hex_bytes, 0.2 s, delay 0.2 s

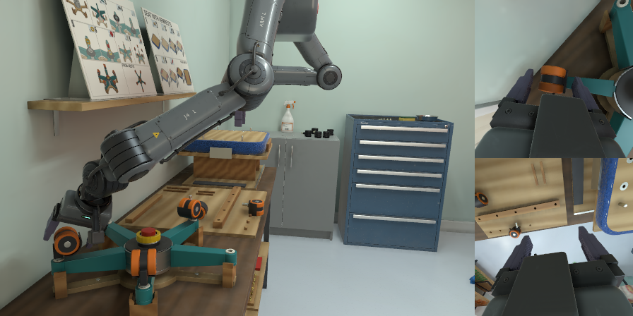R 15 162 1585, 0 100 0, 14 0 99, 94. L -358 343 809, -53 76 37, 82 37 43, 79. Base. Camera 474, 1 19 98, 100 -3 0

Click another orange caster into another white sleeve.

80080080080080080000080F8266AC7E781782C374800800800
